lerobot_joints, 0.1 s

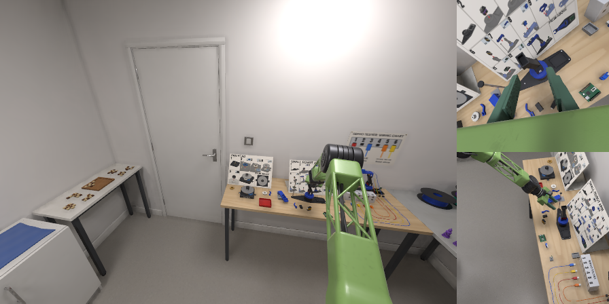R joints 11 63 72 79 -5 112, 1196 -248 196, 68 -22 -70, -38 -92 -7, 50. Torso joints 816. Base. Camera 30 211 970, 89 16 -42, 18 -98 0
{"j1.pos": 11.3, "j2.pos": 63.4, "j3.pos": 72.4, "j4.pos": 78.9, "j5.pos": -4.8, "j6.pos": 111.7, "grip.pos": 48, "t1.pos": 815.6, "forward.pos": 0.0, "left.pos": 0.0, "turn_left.pos": 0.0}

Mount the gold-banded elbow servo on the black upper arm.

{"j1.pos": 10.1, "j2.pos": 63.0, "j3.pos": 75.7, "j4.pos": 86.0, "j5.pos": -11.6, "j6.pos": 111.6, "grip.pos": 48, "t1.pos": 815.5, "forward.pos": 0.0, "left.pos": 0.1, "turn_left.pos": 0.0}
